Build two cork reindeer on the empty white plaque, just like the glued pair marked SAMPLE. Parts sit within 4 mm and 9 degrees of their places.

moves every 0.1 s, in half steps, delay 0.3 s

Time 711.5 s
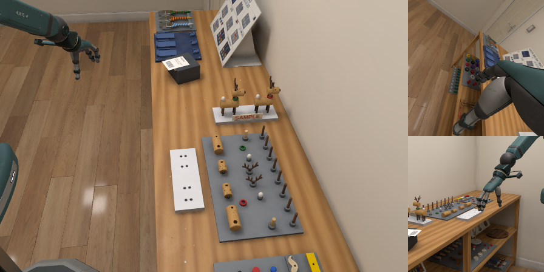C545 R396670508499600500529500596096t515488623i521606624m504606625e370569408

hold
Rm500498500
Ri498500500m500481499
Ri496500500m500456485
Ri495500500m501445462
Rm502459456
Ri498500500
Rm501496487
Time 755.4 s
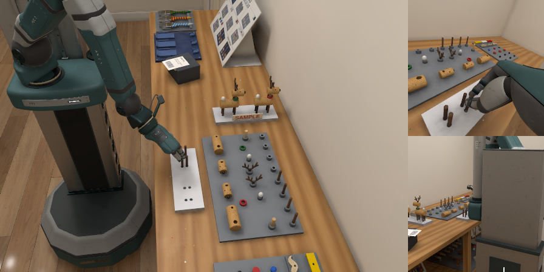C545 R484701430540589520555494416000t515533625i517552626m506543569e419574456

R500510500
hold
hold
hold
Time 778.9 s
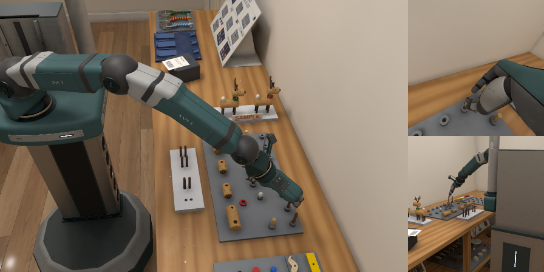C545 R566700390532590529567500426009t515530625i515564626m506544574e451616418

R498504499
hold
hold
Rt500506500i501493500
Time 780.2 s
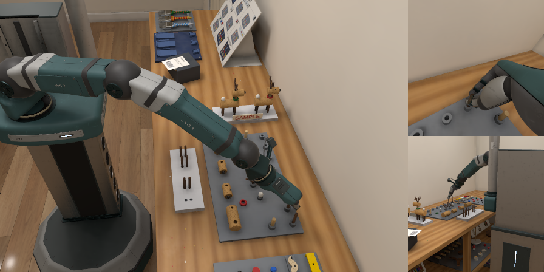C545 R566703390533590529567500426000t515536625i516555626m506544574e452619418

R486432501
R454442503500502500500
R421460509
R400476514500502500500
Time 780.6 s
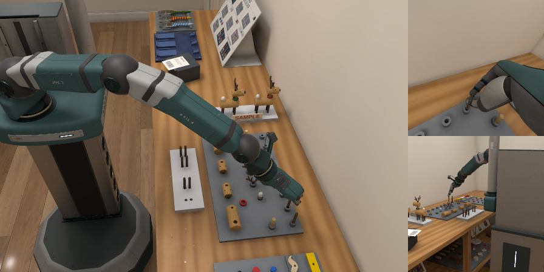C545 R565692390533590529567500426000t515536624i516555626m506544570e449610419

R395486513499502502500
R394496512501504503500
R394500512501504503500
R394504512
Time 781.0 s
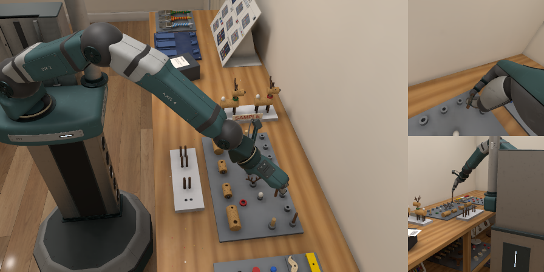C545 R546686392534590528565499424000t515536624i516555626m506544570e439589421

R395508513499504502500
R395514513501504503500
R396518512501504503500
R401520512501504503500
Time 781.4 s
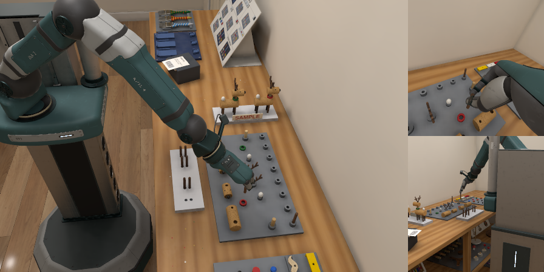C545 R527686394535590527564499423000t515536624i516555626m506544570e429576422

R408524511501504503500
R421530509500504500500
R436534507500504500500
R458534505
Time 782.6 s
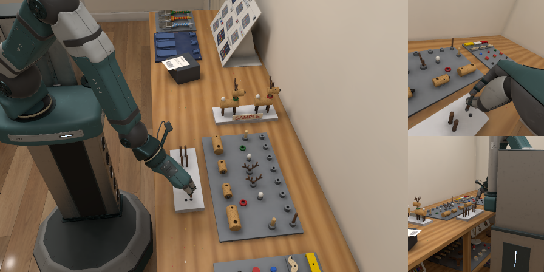C545 R493698398535590525559499419000t515536624i516555626m506544570e423572421

R500512500
R501512498
R500512500
R500510500
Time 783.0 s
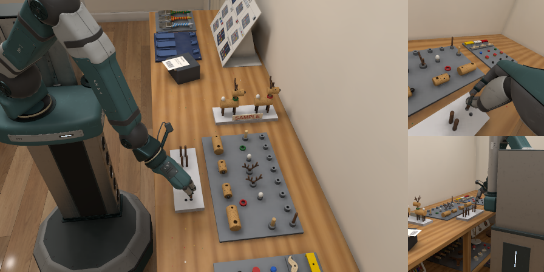C545 R493700398535590525558500419000t515536624i516555626m506544570e424573420

R500510500
R500510500
R498512499
R500510500
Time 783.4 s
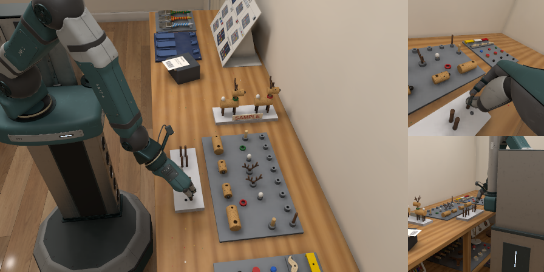C545 R493702398535590525558500419000t515536624i516555626m506544570e425574420

R500506500
hold
hold
Rt501503499i501497499m500500499
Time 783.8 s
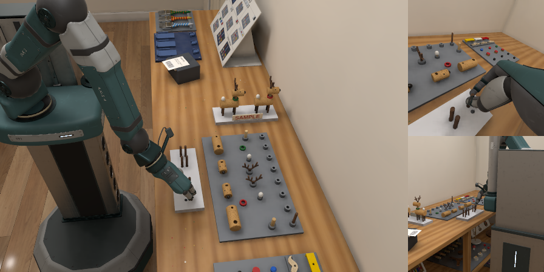C545 R493704398535590525558500419000t515536624i516555626m506544570e427576419

R500498500t500501500i500499500
R500494500t500499500i500501500m500500501
R500490500t500497500i499503500m500500501
R500480500t500495500i499505500
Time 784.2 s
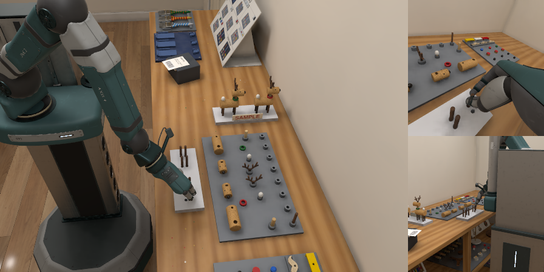C545 R493704398535590525558500419000t515536624i516556626m506544570e427576419

R503468499t500493500i499508500m500500502
R520454493t500496500i499506500
R546448485m500500502
R574456476500498500500m500500502
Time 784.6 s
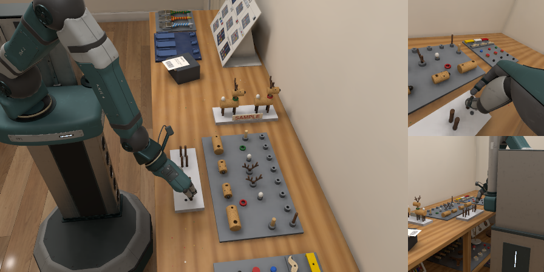C545 R493700398535590525558500419006t515531624i515561626m506544571e424573420

R591466470
R601476466
R603482465500498500500
R603488465
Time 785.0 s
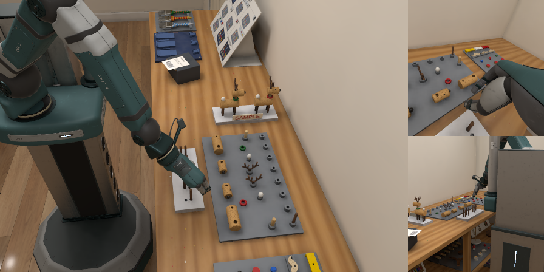C545 R510690392535590526559500419010t515529624i515564626m507544574e423572421

R604492463
R604498463499500497500
R604502463499500497500
R602506464
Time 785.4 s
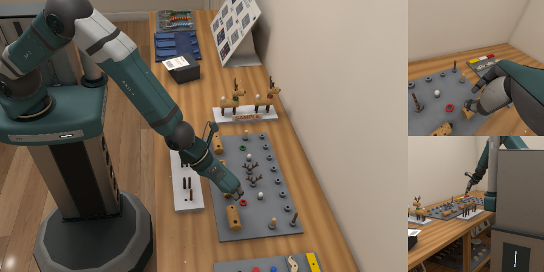C545 R529688386534590527560501420010t515529624i515564626m507544574e432581418

R599508465499500497500
R588514468
R576520472
R553524480
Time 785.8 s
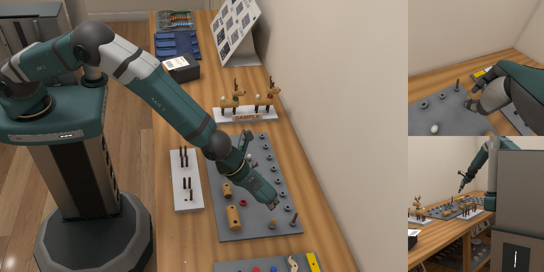C545 R551689379534590527561501420010t515529624i515564626m507544574e442598415

R533526487498500499500
R516518493
hold
hold
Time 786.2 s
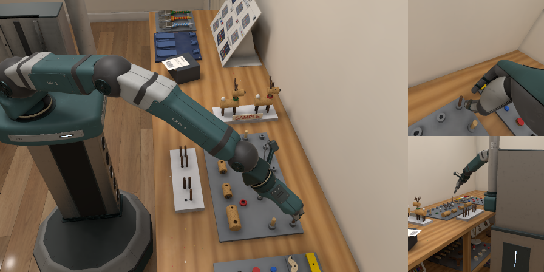C545 R563693375534590527561501421010t515529624i515564626m507544574e449615413

hold
R510508506499498497500
R519518511
R520528514
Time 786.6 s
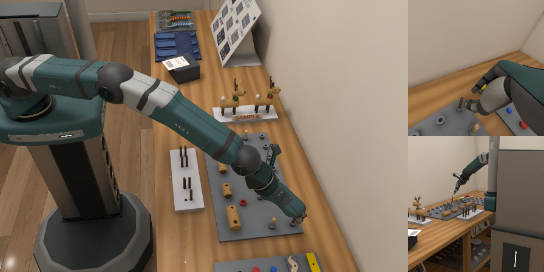C545 R564694375534590527561500421010t515529624i515564626m507544574e449617412

R516530512500498500500
R508528507
R503524502
R500514500
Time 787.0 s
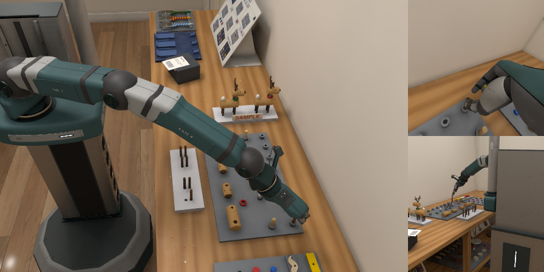C545 R568700377534590528562500422010t515529624i515564626m507544574e451625413

hold
hold
Rt500505500i501493500
hold
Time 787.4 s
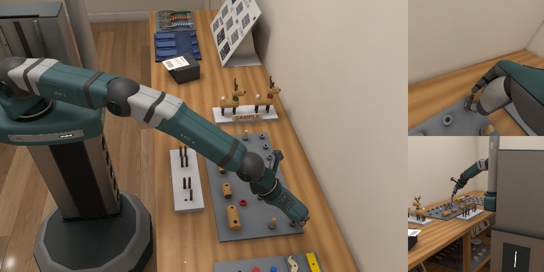C545 R568703377535590528562500422010t515529624i515564626m507544574e451628413

Rt500505500i501493500
Rt500505500i501493499
Rt500504500i501493499
R498500499i501495500
Rt500503499i500496499m500500499
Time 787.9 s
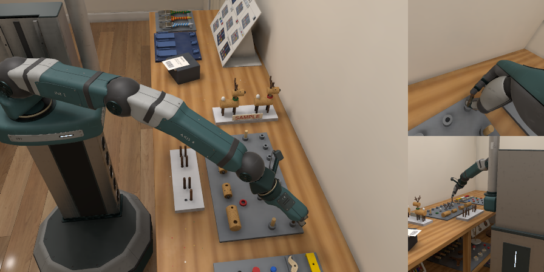C545 R568703377535590528562500422000t515535624i516556626m507544574e451628413

Rm500500497
R499496502
R499480502m500500497
R500458500
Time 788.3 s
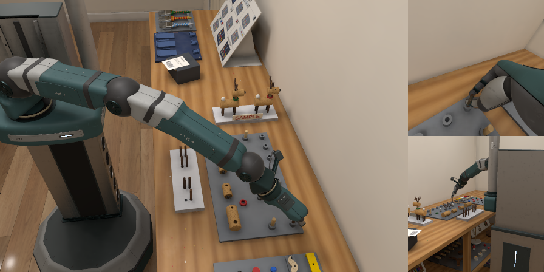C545 R568703377535590527562500422000t515535625i516554626m507544573e451628413

R498434499
R496418500
R481406505
R464402509
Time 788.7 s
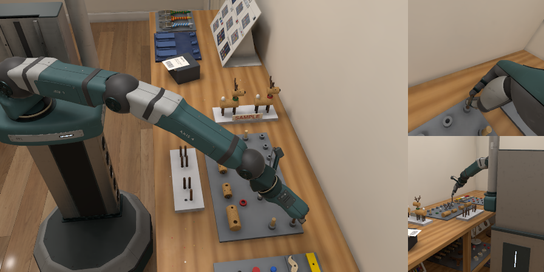C545 R568697377535590527562500422000t515535625i516554626m507544570e451622414

R445406515
R429418519
R416432525500500500500
R408444527
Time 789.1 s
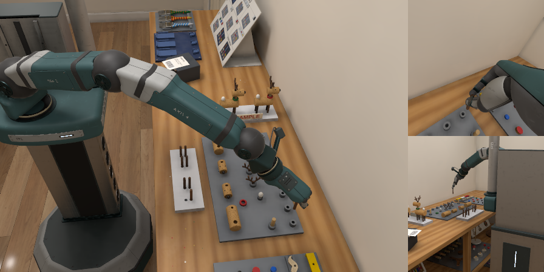C545 R561675379535590527562499422000t515535625i516554626m507544570e444601416

R401456528501502503500
R398468529
R394480531
R391490532501502503500
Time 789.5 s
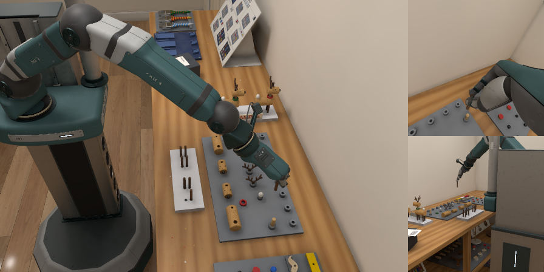C545 R545663383536589526562498421000t515535625i516554626m507544570e430578421

R392502530
R393514528501502503500
R397530526501502503500
R403544524501502503500
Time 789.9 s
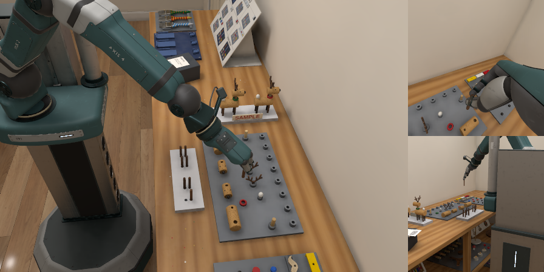C545 R522660389536590526560499420000t515535625i516554626m507544570e414564426

R413564523501502503500
R424578519500502500500
R442590513500502500500
R458596508501502503500
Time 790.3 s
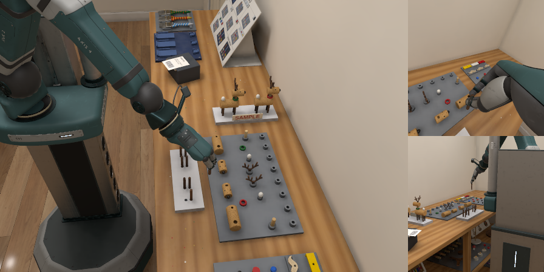C545 R501667395536590525559499419000t515535625i516554626m507544570e405559429

R475590504
R485578503t501504499m500500499
R490560501
R496546500
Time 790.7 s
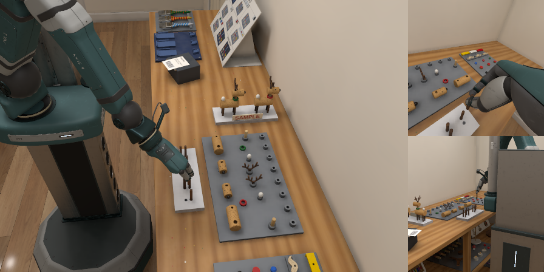C545 R490688397536590524557500418000t515535625i516554626m507544570e414565424

R498524499
R500508500
hold
hold
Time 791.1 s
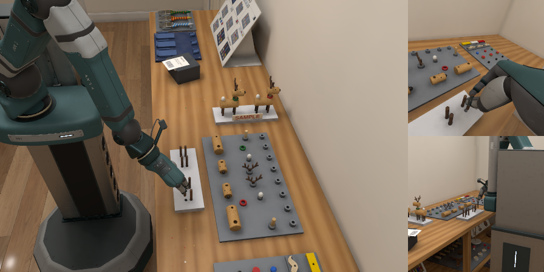C545 R488698398535590524557500418000t515535625i516554626m507544569e421570421

R501502498499500497500
R501506498
R500510500499500497500
R501510498
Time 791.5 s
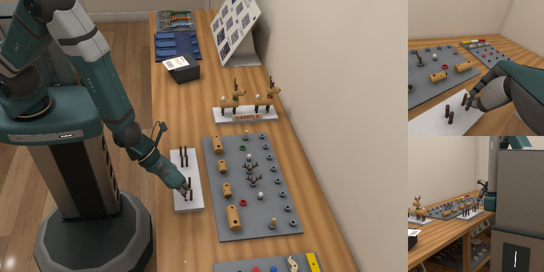C545 R489698397536590524557499418000t515535625i516554626m507544569e421571420

R501510498
R500510500
R500512500501500498500
R500510500
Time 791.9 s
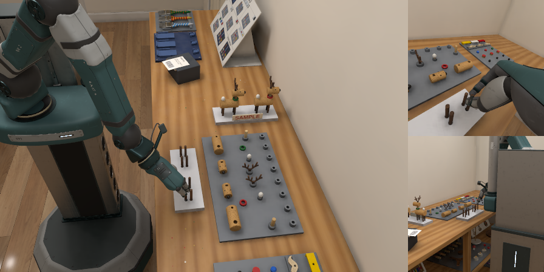C545 R489700397537590524557498418000t515535625i516554626m507544569e423572420

R500510500
R500510500500500500500
R498508499
R498504499
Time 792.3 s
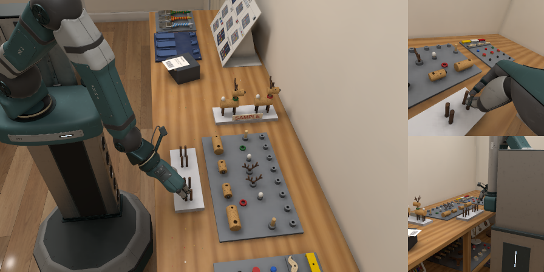C545 R489703397538590524557498418000t515535625i516554626m507544569e425574419

hold
R500500500
hold
hold
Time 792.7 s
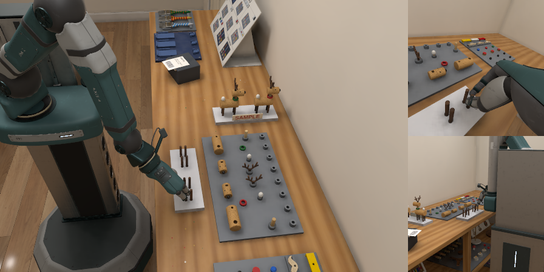C545 R489704397538590524557498418000t515535625i516554626m507544569e425575418

R500498500t501503499i501498499
Rt500501500i500499500
R500496500t500499500i500501500
R500490500t500496500i500503500
R500478500t500495500i499505500
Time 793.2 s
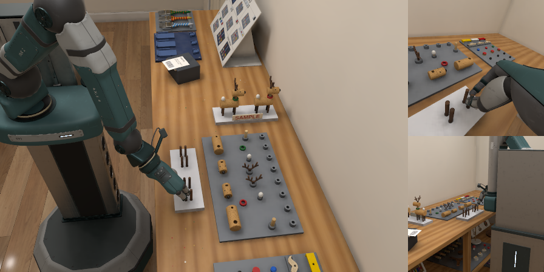C545 R489704397538590524557498418000t515535624i516555626m507544569e425575418

R502466497t500492500i499510499m500500502
R517456482502506497500t500497500i499507499m500499503
R535452463503512490500m500499503
R555458444505518484500m500500502
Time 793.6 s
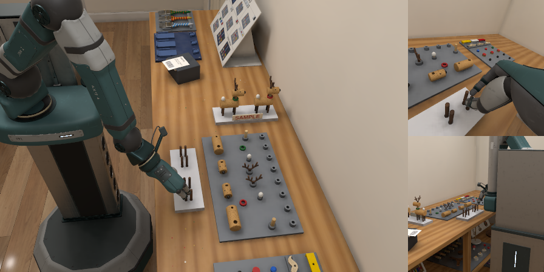C545 R489700397538590524557498418005t515531625i516559626m507544569e422572420

R568468431507520481500m500500502
R573480422508522479500
R575486419509522477500
R575492419507520476500
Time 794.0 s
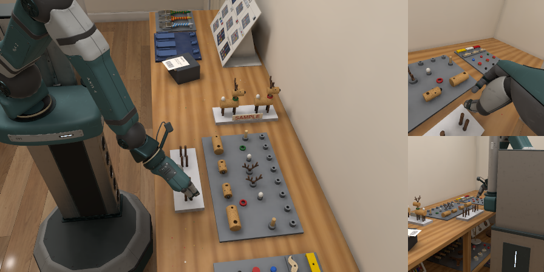C545 R498691388547585523549496413010t515529625i515564625m507543573e421572418

R575494419507520476500
R575498419508518474500
R575502419508518474500
R575506419510516476500
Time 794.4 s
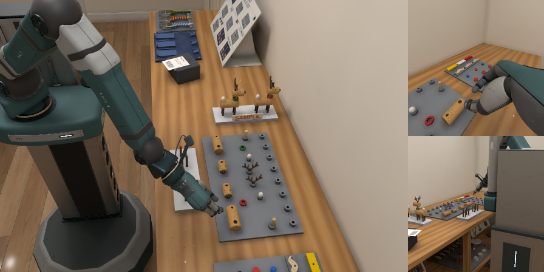C545 R515688372563575519535495406010t515529625i515564625m507543574e428580412

R575510419510516476500
R571514421507514476500
R565520424507514476500
R552528438507510481500
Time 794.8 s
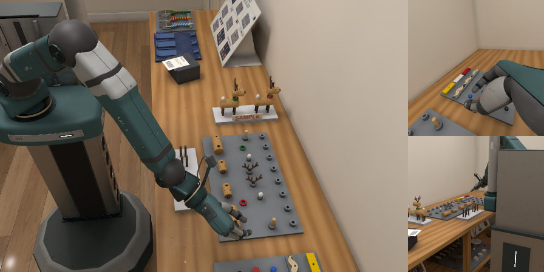C545 R533688355577562516522497403010t515529625i515564625m507543574e435595405

R539534453505508484500
R519524472
hold
hold
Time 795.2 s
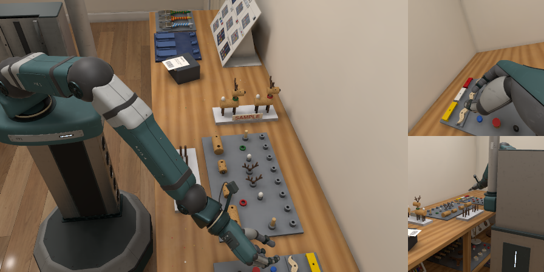C545 R547693341587548512513500401010t515529625i515564625m507543574e441612399

hold
hold
R500500500
B497500500
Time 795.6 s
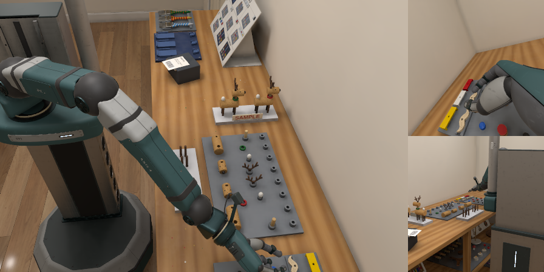C545 R548694339588547511513500401010t515529625i515564625m507543574e441615399

B489500500
B478500500
B466500500
B455500499
B446500499
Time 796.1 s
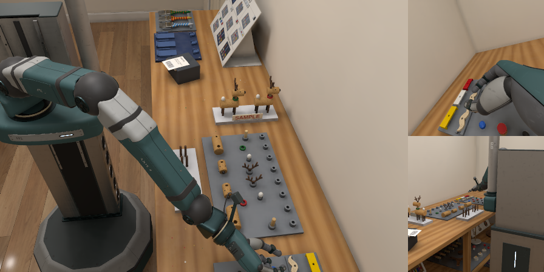C545 R547694343587547511513500401010t515529625i515564625m507543574e440615403

B439500499
B435500500
B433500499
B433500499
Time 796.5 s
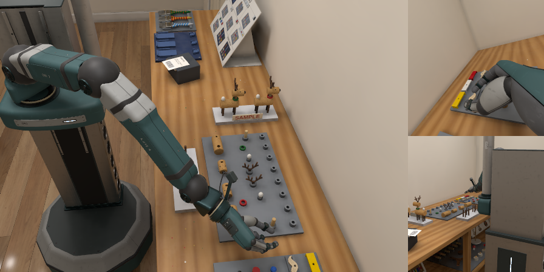C545 R545694362588547511512500401010t515529625i515564625m507543574e438615424

B436500499
B441500500
B448500500
B457500499
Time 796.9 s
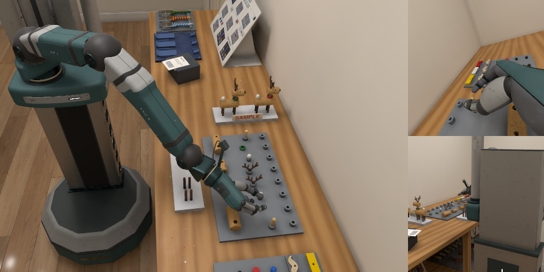C545 R541694393588547511512500401010t515529625i515564625m507543574e434615452

B468500499
B479500500
hold
hold
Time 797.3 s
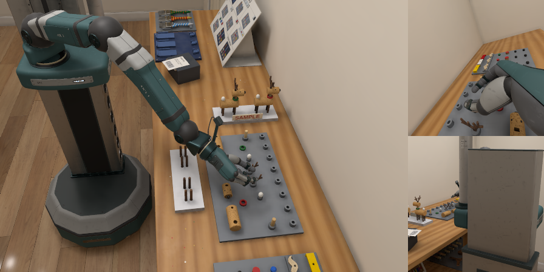C545 R538694410588547510512500401010t515529625i515564625m507543574e432615471

hold
hold
hold
hold
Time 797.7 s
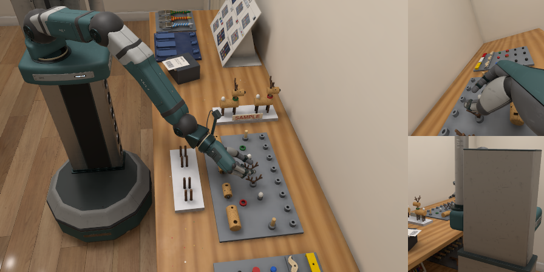C545 R538694413588547511512500401010t515529625i515564625m507543574e432615473

hold
R484510500500502500500
R470524499
R467542497500504500500
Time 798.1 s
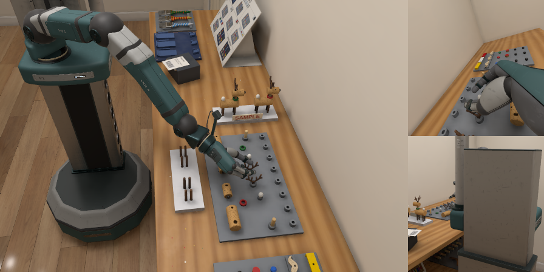C545 R538694413588547511512500401010t515529625i515564625m507543574e432615473

R476554498
R502552501500500500500
R526540503500498500500
R530528504500498500500
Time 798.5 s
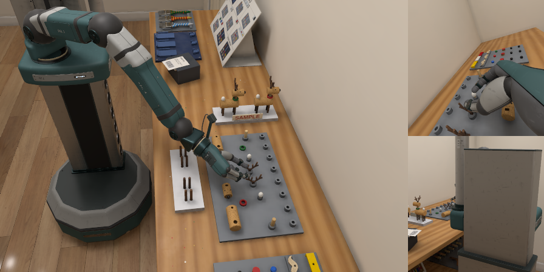C545 R533700413588547509510500401010t515529625i515564625m507543574e431617471

R524518502500498500500
hold
R503502499
hold
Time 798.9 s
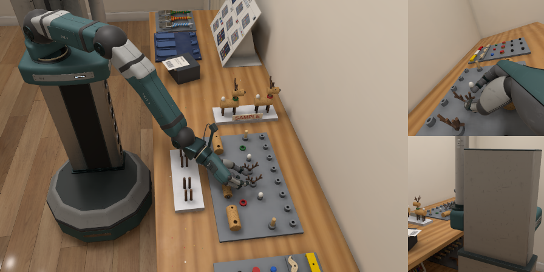C545 R537709413588547510512500401010t515529625i515564625m507543574e434626472

R500500500
hold
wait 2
R502500501
hold
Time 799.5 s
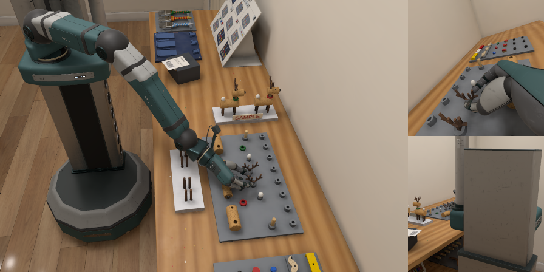C545 R538709413588547511512500401010t515529625i515564625m507543574e434627472

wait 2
Rt500506500i500496500
R497498501
Rt500506500i500496500
Rt500505500i501496500
Rt500505500i501496500
